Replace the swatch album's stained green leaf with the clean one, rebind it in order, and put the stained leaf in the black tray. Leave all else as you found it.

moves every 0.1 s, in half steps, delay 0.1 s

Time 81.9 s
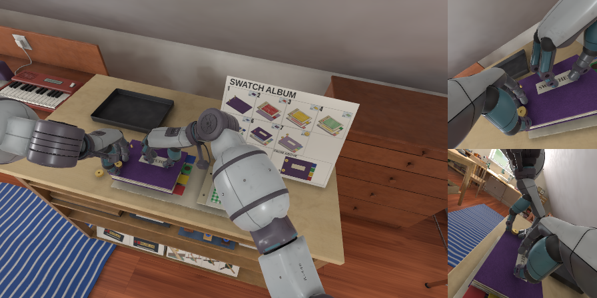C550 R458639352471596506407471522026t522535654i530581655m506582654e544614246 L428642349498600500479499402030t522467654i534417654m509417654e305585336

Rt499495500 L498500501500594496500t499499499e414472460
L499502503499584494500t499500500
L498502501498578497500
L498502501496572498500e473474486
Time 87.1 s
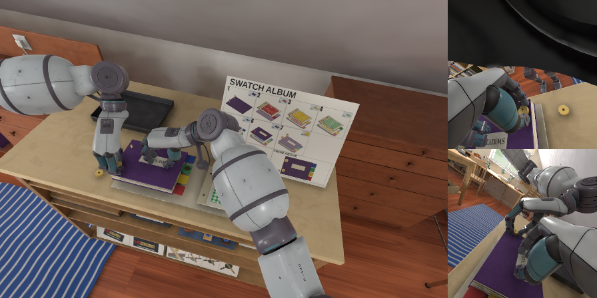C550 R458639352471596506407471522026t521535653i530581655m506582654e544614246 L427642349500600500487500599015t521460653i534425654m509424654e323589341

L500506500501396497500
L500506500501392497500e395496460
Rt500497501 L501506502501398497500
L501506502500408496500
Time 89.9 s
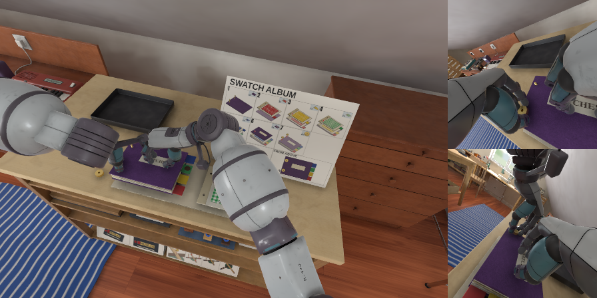C550 R458639352471596506407471522026t522535653i530581655m506582654e544614246 L428642349500600500541500409018t521462653i534424655m508423654e325572344

L496502500499608498500t499501500i500497500m500498500
L497502499499608498500t498504500i500494500m500495500e378476456
Rt500496501 L498504501498606497500t498505500
L498504501498596497500t499506500i500495500m501497501e411484456
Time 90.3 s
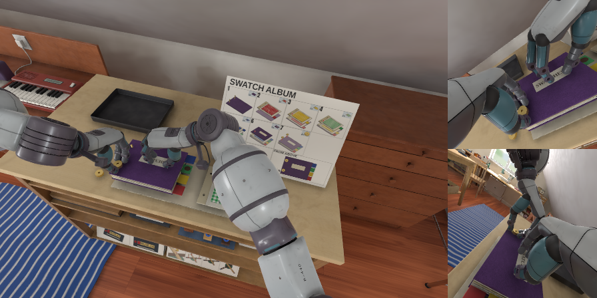C550 R458639352471596506407471522027t521535653i530581655m506582654e544614246 L428642349498600500463499407024t521464653i534420654m508419654e303566337

L497504502498584497500
L498504501498578497500t500501500i500497501
Rt500497501 L500504500498570497500t501499500e471478483
L501506502496562498500t501498500
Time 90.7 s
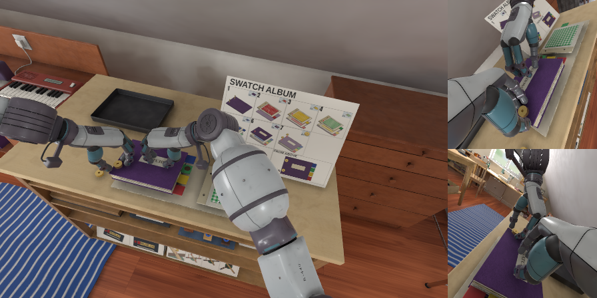C550 R458639352471596506407471522027t521535653i530581655m506582654e544614246 L427642349499600501415499447032t521469653i533416655m509417655e293561331

L499506503497558499500
L499506503497556499500i501500500m500499500
L498506501497556499500i501501500
L500506500498556501500
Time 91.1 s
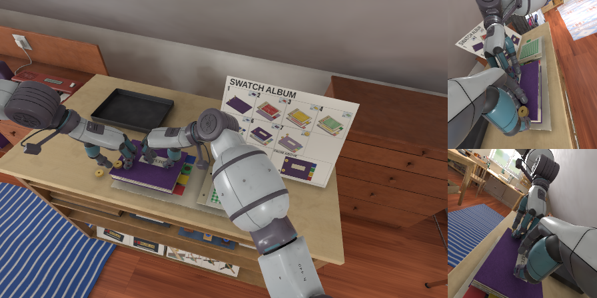C550 R458639352471596506407471522026t522535653i530581655m506582654e544614246 L427642349500600501401500488031t521467653i534415655m509417655e293559332

L501506502498556501500i500502500e519532512
L503506501498560501500e522560512
L500506500498570501500e534574517
L498506501498578501500i500501500
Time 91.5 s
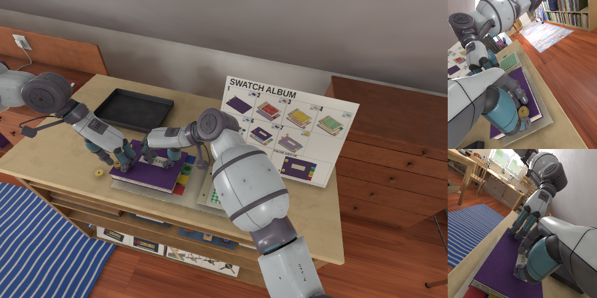C550 R458639352472596506407471522026t522535653i530581655m506582654e544614246 L428642349500600501405500531030t521467653i534417655m509417655e298570334

L501506502498588504500
L501506502499600503500e593518539
L503506501499608503500t500497500i500504500m500504500
L501506502500608504500t500494500i500506500m500507500e610502537
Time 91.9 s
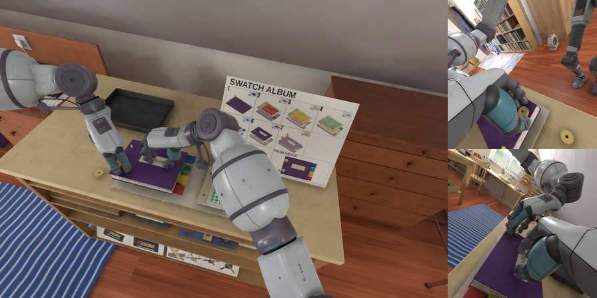C550 R458639352472596506407471522026t522535653i530581655m506582654e544614246 L427642349502600501447500585030t521467653i534417655m509417655e315575341

Rt499496500 L501506502500584504500t500491500
L502504503500542504500t500501500i500506500m500506500
Lt499500500i500503500m500502500
Rt499495501 Lt499496499i500502499m500502499
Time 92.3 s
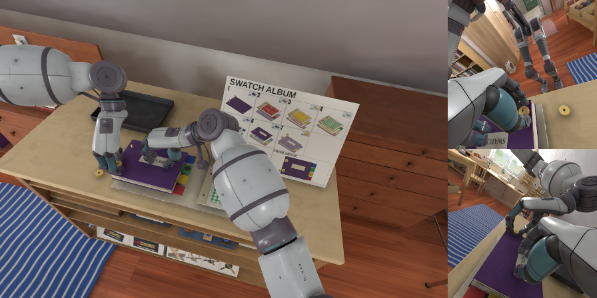C550 R458639352471596506407471522026t522535653i530581655m506582654e544614246 L427642349501600500493500600020t523463653i534424655m509424655e326575344

Lt500489497i499503498m500503498
Lt500485496i499504498m499504497
L500504500
L499504498500476500500i499506499m500505498
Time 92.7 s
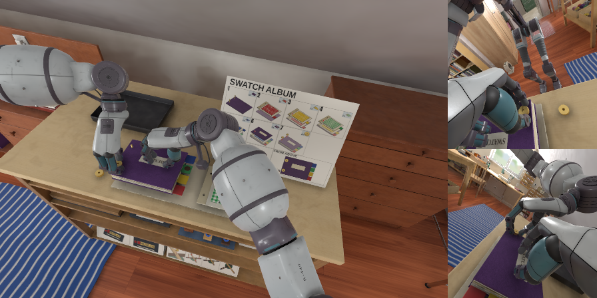C550 R458639352471596506407471522027t522535653i530581655m506582654e544614246 L427642349500600501493499600017t522462653i533424654m509425654e326575344

L499504498500432500500m500505499e435500482
L499504498499402498500t501488497
L500504500498392497500t503488497i499504499e397492463
L500504500500396496500
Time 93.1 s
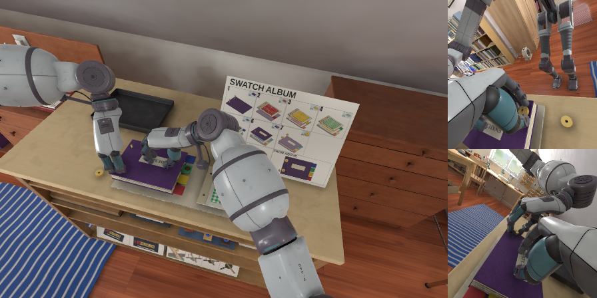C550 R458639352471596506407471522027t521534653i530581655m506582654e544614246 L427642349498600500443499582015t520462653i533426654m509426654e310573339

L500504500501408497500
L500504500501418497500e429482466
L500504500501426497500
L500504500501432497500t504487497
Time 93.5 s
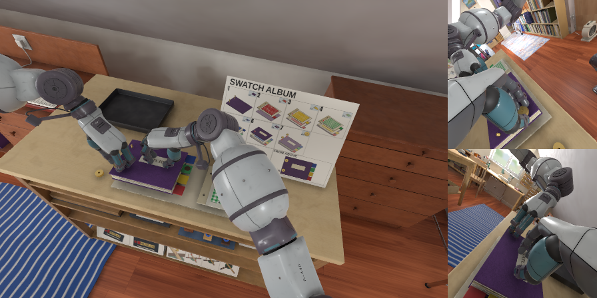C550 R458639352471596506407471522027t521534653i530581655m506582654e544614246 L427642349498600500404499529015t520461653i533426654m509426654e296569333

Rt500497501 L500504500501436497500
L502504499502438499500
L502504499502438499500
L502504499502438499500
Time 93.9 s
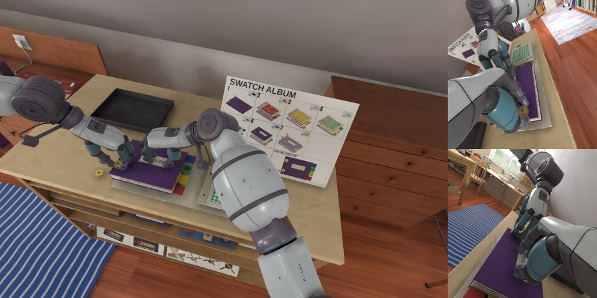C550 R458639352471596506407471522027t521535653i530581655m506582654e544614246 L427642349499600499402499481015t521461653i533426654m509426654e291568330

L502504499502438499500
L502504499502432499500t505488496
L503504501503426501500
L503502501503420501500
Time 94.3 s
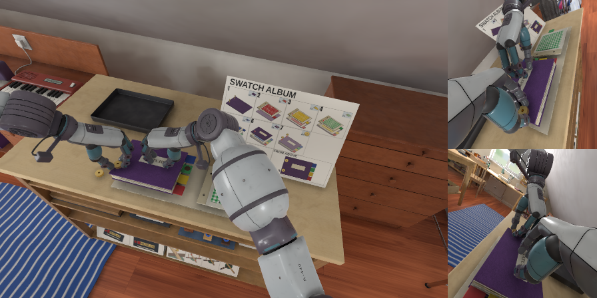C550 R458639352472596506407471522027t521535653i530581655m506582654e544614246 L427642349500600499423499437015t521461653i534425654m509425654e293572331

L503502501503410501500e569522535
L503502501501402502500
L504502502501396502500e608528545
L504500502502394503500
